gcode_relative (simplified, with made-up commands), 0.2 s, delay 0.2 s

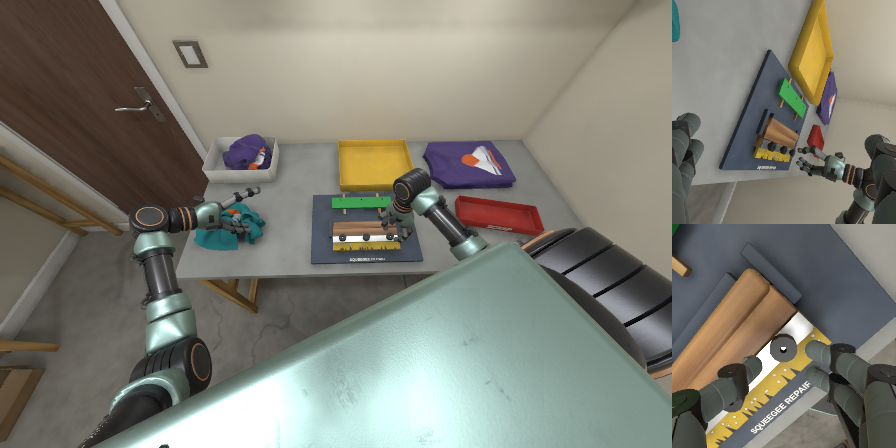R 387 -369 888, 0 0 -100, -93 -38 0, 34, tips 0 -26 146, 12 25 147, -12 25 147. L 577 38 1009, 17 -85 -50, 10 -49 86, 126, tips 0 75 145, 12 -74 147, -12 -74 147. Base. Camera 116 -30 1554, 48 -22 -85, -42 -91 0

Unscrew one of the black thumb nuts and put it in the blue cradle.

T1 G91 G1 X0.1 Y0.7 Z-12.1
